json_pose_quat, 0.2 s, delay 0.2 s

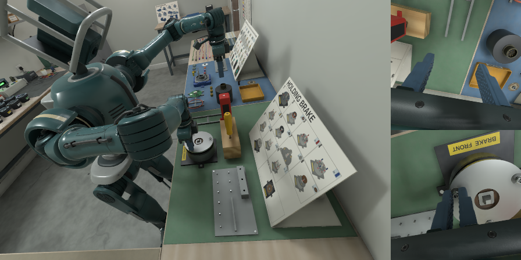R 318 -5 92, 0 1 -100, -11 99 1, 10. L 445 282 265, 0 0 -100, -12 99 0, 62. Base. Camera 526 -527 637, -24 73 -64, 97 14 -20
{"right": {"position": [0.318, -0.005, 0.092], "rotation": [0.001, -0.056, 0.998, 0.004], "gripper": 0.010}, "left": {"position": [0.445, 0.282, 0.265], "rotation": [0.000, -0.061, 0.998, -0.001], "gripper": 0.062}, "base": [0.000, 0.000, 0.000]}

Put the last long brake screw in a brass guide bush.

{"right": {"position": [0.318, -0.005, 0.090], "rotation": [0.002, -0.057, 0.998, 0.003], "gripper": 0.000}}
